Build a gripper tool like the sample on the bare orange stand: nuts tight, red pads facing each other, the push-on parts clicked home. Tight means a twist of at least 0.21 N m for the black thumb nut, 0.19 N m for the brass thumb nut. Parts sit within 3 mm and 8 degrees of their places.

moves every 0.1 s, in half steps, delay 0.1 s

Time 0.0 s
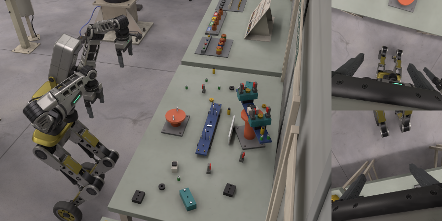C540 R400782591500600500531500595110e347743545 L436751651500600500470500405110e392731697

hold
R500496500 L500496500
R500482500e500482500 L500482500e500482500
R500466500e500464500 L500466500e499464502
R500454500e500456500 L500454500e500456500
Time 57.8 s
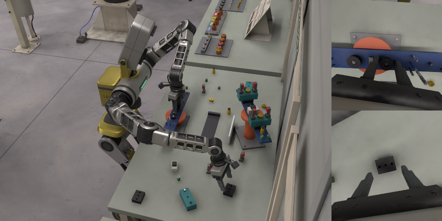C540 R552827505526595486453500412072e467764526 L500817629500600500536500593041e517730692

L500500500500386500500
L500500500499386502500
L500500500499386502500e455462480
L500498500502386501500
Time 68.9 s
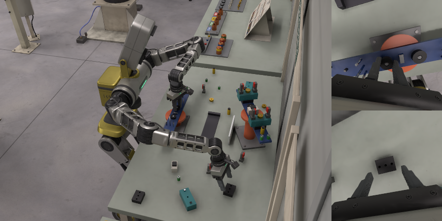C540 R552827505526595486453500412072e467764526 L500817629500600500423500436029e531758694

L499502504500614500500
L499500504500600500512
L499500504500518500500e499498502
L499500502500430500500
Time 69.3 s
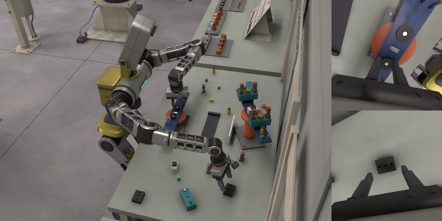C540 R552827505526595486453500412072e467764526 L500817629500600500401500514037e532762694

L500500500500392500500
L501500498500386500500e496480502
L500500500500386500500
L500500500500386500500e493476503
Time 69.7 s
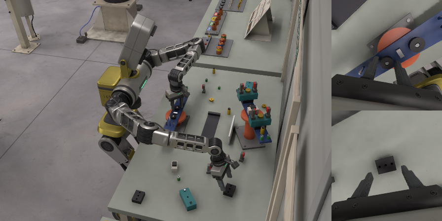C540 R552827505526595486453500412072e467764526 L500817629500600500414500448041e531758694

L500500500499386502500
L500498500499384502500
L500500500500384500500e491474499
L500500500500386500500
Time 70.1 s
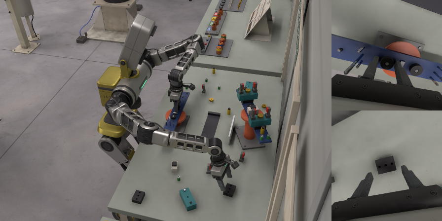C540 R552827505526595486453500412072e467764526 L500817630500600500485500401041e530754695

L500500500500386500500
L500500500500386500500e490474500
L500498500500386500500
L500500500500386500500
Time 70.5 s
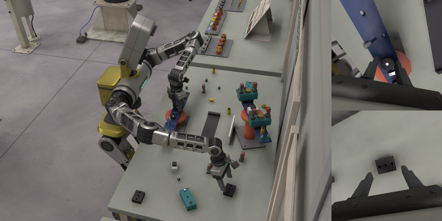C540 R552827505526595486453500412072e467764526 L500817629500600500566500425041e528748695

L500500500500386500500e485470497
L500500500500386500500
L500498500500386500500
L500500500500394500500e483470496
